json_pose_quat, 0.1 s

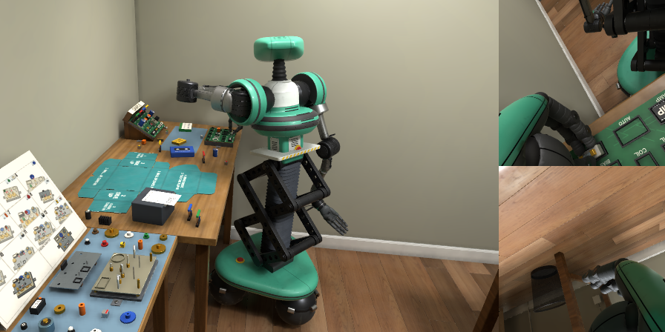R -200 -287 452, -95 32 -1, -20 -63 -75, 96, tips 15 -12 123, 21 106 124, 4 106 125, -13 107 122, -28 104 102. L 406 -46 848, 23 15 -96, 66 71 26, 5, tips 14 -35 124, 24 -54 125, 6 -55 125, -10 -43 56, -22 -42 51. Base. Camera -1123 1292 1546, 66 -64 -41, -67 -74 7
{"right": {"position": [-0.200, -0.287, 0.452], "rotation": [0.389, -0.686, -0.185, 0.586], "gripper": 0.096, "thumb": [0.015, -0.012, 0.123], "index": [0.021, 0.106, 0.124], "middle": [0.004, 0.106, 0.125], "ring": [-0.013, 0.107, 0.122], "little": [-0.028, 0.104, 0.102]}, "left": {"position": [0.406, -0.046, 0.848], "rotation": [0.081, 0.367, 0.920, 0.112], "gripper": 0.005, "thumb": [0.014, -0.035, 0.124], "index": [0.024, -0.054, 0.125], "middle": [0.006, -0.055, 0.125], "ring": [-0.010, -0.043, 0.056], "little": [-0.022, -0.042, 0.051]}, "base": [0.000, 0.000, 0.000]}

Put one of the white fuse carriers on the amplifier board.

{"left": {"position": [0.406, -0.046, 0.845], "rotation": [0.079, 0.359, 0.923, 0.112], "gripper": 0.000, "thumb": [0.015, -0.047, 0.120], "index": [0.023, -0.049, 0.123], "middle": [0.005, -0.049, 0.123], "ring": [-0.011, -0.042, 0.056]}}
